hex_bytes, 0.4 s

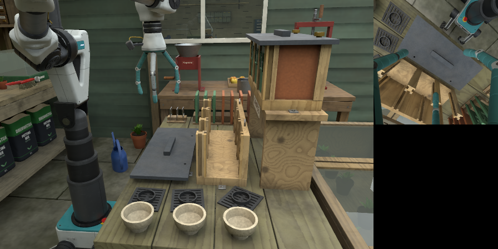R -108 231 910, 1 100 1, 0 -1 100, 134, tips 0 -73 200, 64 37 200, -64 37 200. Base. Camera 500, -1 36 93, 100 2 0

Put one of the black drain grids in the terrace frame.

896451A6F8057F26926D68008CA8007537997FF8AD7A07FF800800800
